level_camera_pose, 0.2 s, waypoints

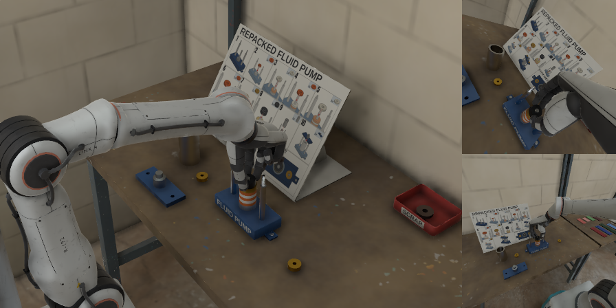R 39 988 1222, 0 100 0, 45 0 90, 25, tips 20 41 176, 33 88 178, 9 87 178, -14 57 86, -30 57 78. Base. Camera 1104, 0 60 80, 100 0 0
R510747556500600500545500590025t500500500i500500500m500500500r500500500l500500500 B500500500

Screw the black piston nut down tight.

R509747556500600500561500579010t504520495i498490497m499490496r499501496l500501497
